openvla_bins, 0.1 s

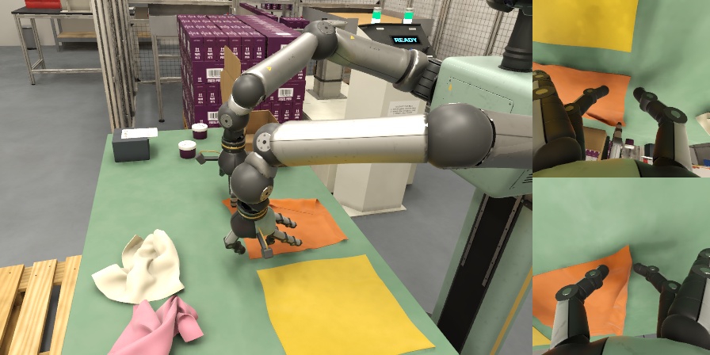R -91 49 1059, -5 85 53, -17 -53 83, 36, tips 0 -28 145, 23 102 130, 0 26 146, -23 102 130. L -30 154 875, -2 62 78, -96 20 -19, 36, tips 0 27 145, 23 -99 133, 0 -26 146, -23 -102 130. Base. Camera 587, 4 -88 -48

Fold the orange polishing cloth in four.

128 126 127 128 128 128 71 128 128 128 128 128 128 128 128 128 128 128 128 128 123 126 124 122 128 71 128 128 128 128 127 127 128 128 128 128 128 128 128 128 128
